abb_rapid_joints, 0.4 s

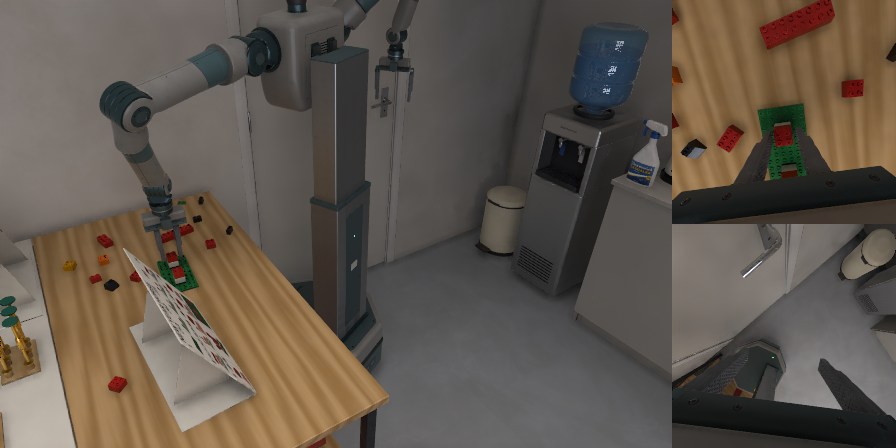R joints 36 145 -119 141 66 -18 73, -43 -537 326, 0 0 -100, -95 -31 0, 128. L joints 1 89 -71 114 -140 32 25, 190 556 52, 0 0 -100, -49 -87 0, 43. Torso joints 932. Base. Camera -1020 1406 1030, 46 -71 -53, -84 -55 0
T_ROB_R: MoveAbsJ [35.5,144.7,-118.8,141.4,66.0,-17.8,73.0], vmax, fine, tool0;
T_ROB_R: g_MoveTo 128.0;
T_ROB_L: MoveAbsJ [0.8,89.3,-71.0,114.4,-140.1,31.8,25.2], vmax, fine, tool0;
T_ROB_L: g_MoveTo 43.4;
Set_torso [931.8];
Set_base [0.0,0.0,0.0];

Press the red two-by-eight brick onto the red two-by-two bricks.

T_ROB_L: MoveAbsJ [1.5,92.1,-69.9,118.3,-138.3,33.5,22.4], vmax, fine, tool0;
Set_base [0.1,0.0,0.0];
